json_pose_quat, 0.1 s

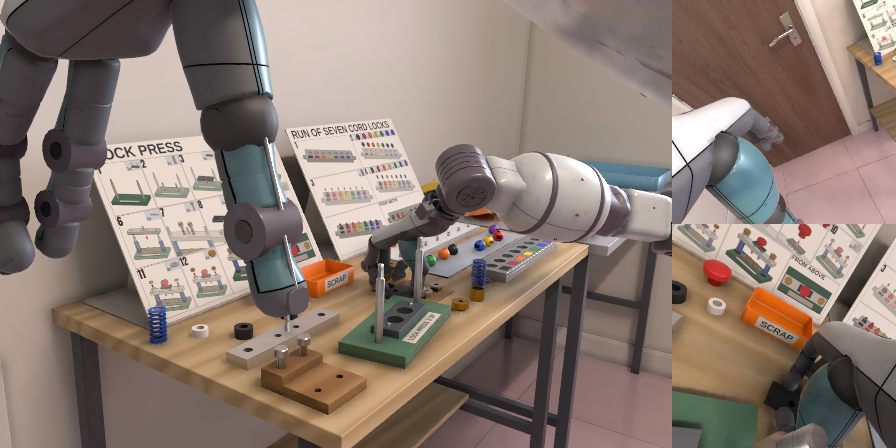R 781 -328 4, 0 0 -100, 95 -30 0, 12, tips 24 35 134, 26 80 136, 8 55 93. L 598 429 306, 0 0 -100, -100 0 0, 119, tips 22 14 152, 30 -130 154, 6 -130 154. Base. Camera 396 625 387, 45 -86 -24, -88 -47 2
{"right": {"position": [0.781, -0.328, 0.004], "rotation": [0.001, 0.807, 0.591, 0.001], "gripper": 0.012, "thumb": [0.024, 0.035, 0.134], "index": [0.026, 0.080, 0.136], "middle": [0.008, 0.055, 0.093]}, "left": {"position": [0.598, 0.429, 0.306], "rotation": [0.000, 0.707, -0.707, 0.000], "gripper": 0.119, "thumb": [0.022, 0.014, 0.152], "index": [0.030, -0.130, 0.154], "middle": [0.006, -0.130, 0.154]}, "base": [0.000, 0.000, 0.000]}

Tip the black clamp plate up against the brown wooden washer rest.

{"right": {"position": [0.781, -0.328, 0.002], "rotation": [0.000, 0.807, 0.591, 0.000], "gripper": 0.014, "thumb": [0.025, 0.033, 0.132], "index": [0.026, 0.080, 0.134], "middle": [0.008, 0.054, 0.089]}, "left": {"position": [0.598, 0.428, 0.306]}}
